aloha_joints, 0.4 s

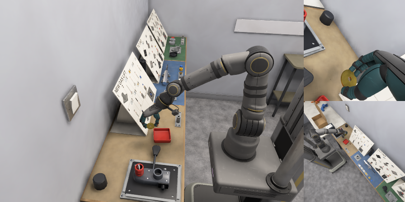R joints 93 6 85 125 16 21 -36, 463 -22 128, -1 -3 -100, 98 21 -1, 31, tips 12 16 104, 20 61 105, 5 60 105. Torso joints 450. Base. Camera 375 684 807, 9 -79 -61, -99 -12 1
[1.620, 0.105, 1.487, 2.187, 0.283, 0.361, -0.622, 0.39, 0.012, 0.016, 0.104, 0.020, 0.061, 0.105, 0.005, 0.060, 0.105, 0.450, 0.000, 0.000, 0.000]

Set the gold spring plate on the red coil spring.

[0.861, 0.165, 1.051, 2.062, -0.165, 0.373, -0.048, 0.21, 0.012, 0.021, 0.104, 0.020, 0.059, 0.105, 0.005, 0.058, 0.104, 0.450, 0.000, 0.000, 0.000]
